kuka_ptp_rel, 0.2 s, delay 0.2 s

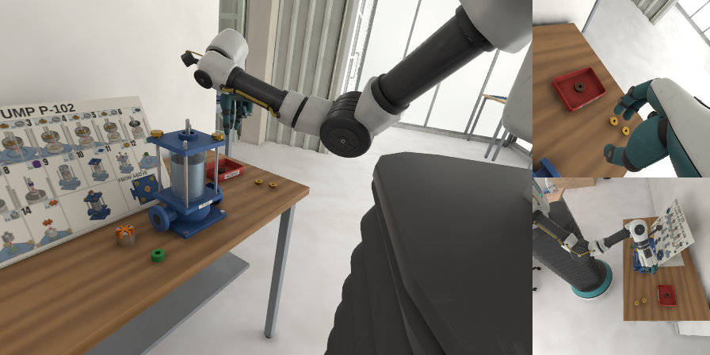R joints 26 31 80 -8 -99 74, 460 -547 215, 0 1 -100, 3 -100 -1, 42, tips 15 18 124, 24 75 126, 6 76 125, -10 40 66, -21 39 60. Torso joints 426. Base. Camera 211 210 435, 16 -90 -42, -97 -22 10

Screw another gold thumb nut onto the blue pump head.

PTP_REL {A1 -9.73, A2 6.50, A3 1.46, A4 7.11, A5 9.17, A6 1.74}
